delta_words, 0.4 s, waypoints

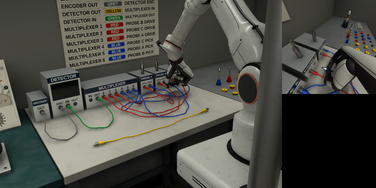R 145 443 1332, -36 90 24, 81 17 56, 0, tips 25 51 155, 27 77 157, 9 64 89, -14 61 79, -31 60 72. Base. Camera 482, -2 34 94, 100 4 0

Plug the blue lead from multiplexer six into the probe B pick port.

R left 2 away 6 tipaway 0t501504498i500496498m500500500r500500500l501500500 B500500500
